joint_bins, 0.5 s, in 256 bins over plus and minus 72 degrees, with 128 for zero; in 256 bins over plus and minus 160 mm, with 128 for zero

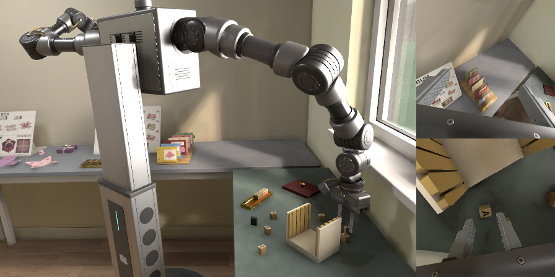R joints 4 77 -61 70 -33 4 110, 207 -693 819, 0 0 -100, 50 86 0, 36. L joints 92 124 -56 129 -62 30 -74, 297 534 1374, 74 -29 -60, -24 -96 16, 110. Torso joints 922. Base. Camera -685 -957 1370, 70 65 -28, 67 -74 -5

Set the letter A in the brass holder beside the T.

130 121 128 118 128 129 124 83 128 128 128 128 128 128 128 255 128 128 128 128
